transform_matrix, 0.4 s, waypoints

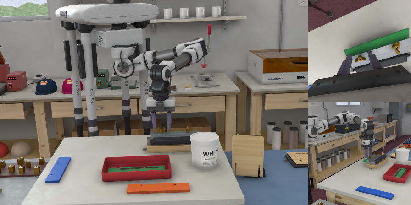R 677 -45 914, -1 0 -100, 57 82 0, 47. Camera 1985 -743 1422, -86 44 -26, 46 88 -4
matrix: -0.822 0.570 -0.007 0.677 0.570 0.822 0.000 -0.045 0.006 -0.004 -1.000 0.914; gripper: 0.047

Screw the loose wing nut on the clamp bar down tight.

matrix: -0.822 0.570 -0.007 0.688 0.570 0.822 0.000 -0.012 0.006 -0.004 -1.000 0.920
